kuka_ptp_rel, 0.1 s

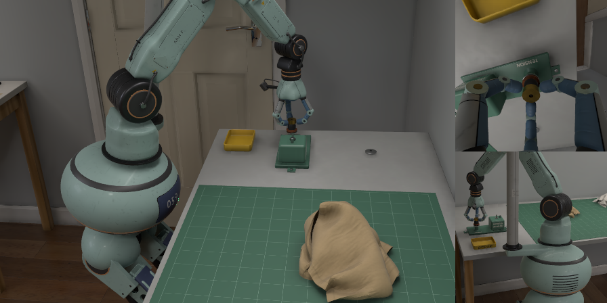R joints -48 28 105 -11 40 3, 305 363 854, 0 1 -100, 59 81 1, 32, tips 0 -24 132, 21 12 132, -21 12 132. Torso joints 215. Base. Camera 669 -1220 1549, -31 84 -44, 95 32 -5

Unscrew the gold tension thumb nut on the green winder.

PTP_REL {A1 0.13, A2 0.02, A3 -0.08, A4 0.47, A5 0.07, A6 11.47}
GRIP(32.0)
